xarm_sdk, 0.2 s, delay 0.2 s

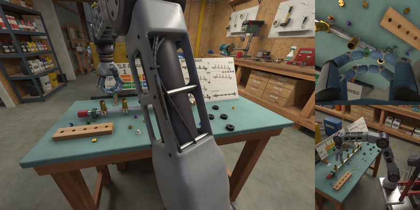R 870 -137 138, 1 1 -100, 9 100 1, 13, tips 18 -15 131, 18 13 131, -18 9 129, -18 -7 129. Base. Head -47 27. Camera 312 123 366, 61 -65 -46, -73 -68 0
arm.set_servo_cartesian([870.5, -137.1, 137.6, 179.4, 0.6, 174.7])
arm.set_gripper_position(85)
arm.move_thumb(18.4, -15.2, 131.2)
arm.move_index(18.4, 13.4, 130.9)
arm.move_middle(-18.4, 9.3, 128.7)
arm.move_ring(-18.4, -6.8, 128.7)
base.move(0.0, 0.0, 0.0)
head.move(-46.8, 27.5)

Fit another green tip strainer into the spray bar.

arm.set_servo_cartesian([862.8, -181.9, 131.2, 179.6, -0.1, 174.7])
arm.set_gripper_position(0)
arm.move_thumb(18.4, -13.2, 130.2)
arm.move_index(18.4, 10.4, 129.9)
arm.move_middle(-18.4, 10.2, 129.7)
arm.move_ring(-18.4, -8.3, 129.5)
base.move(-0.1, -0.1, 0.0)
